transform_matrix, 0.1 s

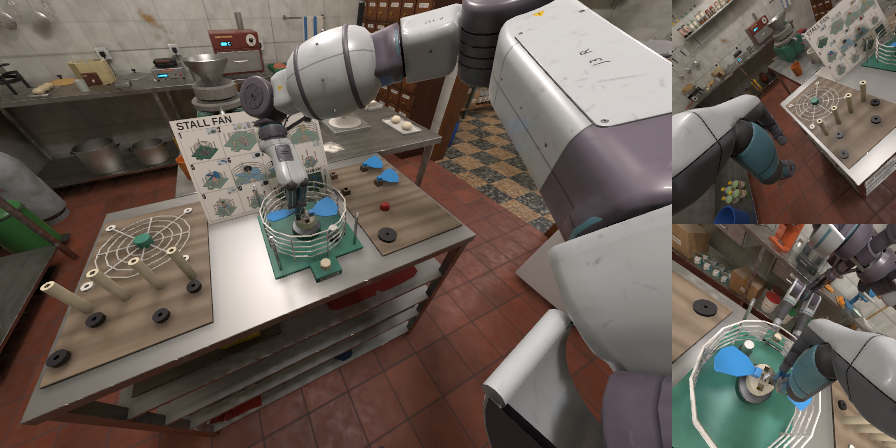R 663 -201 114, 1 6 -100, -98 18 0, 2, tips 23 43 153, 24 74 155, 9 56 78. L 620 439 283, 1 -1 -100, -93 38 -1, 18, tips 21 -31 153, 23 -84 155, 9 -54 93. Base. Head -33 45. Camera 226 -44 496, 60 -39 -70, -54 -84 0
right matrix: -0.175 -0.985 0.010 0.663 -0.983 0.175 0.056 -0.201 -0.057 0.000 -0.998 0.114; gripper: 0.002; thumb: 0.023 0.043 0.153; index: 0.024 0.074 0.155; middle: 0.009 0.056 0.078
left matrix: -0.378 -0.926 0.008 0.620 -0.926 0.378 -0.009 0.439 0.006 -0.011 -1.000 0.283; gripper: 0.018; thumb: 0.021 -0.031 0.153; index: 0.023 -0.084 0.155; middle: 0.009 -0.054 0.093
base: 0.000 0.000 0.000
head: -0.576 0.780

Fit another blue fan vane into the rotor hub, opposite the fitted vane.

right matrix: -0.162 -0.987 0.009 0.663 -0.985 0.162 0.056 -0.201 -0.057 0.000 -0.998 0.112; gripper: 0.000; thumb: 0.024 0.055 0.149; index: 0.026 0.062 0.151
left thumb: 0.022 -0.031 0.153; index: 0.023 -0.085 0.155
